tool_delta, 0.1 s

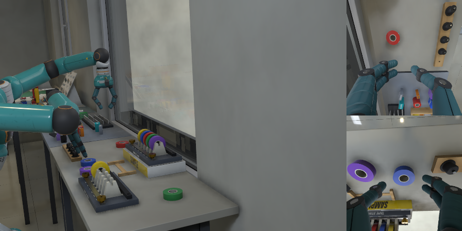R -392 426 1607, 32 94 12, -39 1 92, 76, tips 0 -47 145, 12 46 147, -12 46 147. L -337 295 1921, -1 100 1, -95 0 -32, 28, tips 0 23 145, 12 -22 147, -12 -22 147. Base. Camera 487, -1 18 98, 100 6 0

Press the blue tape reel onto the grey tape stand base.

R500500500500500500500i500501500m500500500 L500500500500500500499t500500499i500500500m500500500 B500500500
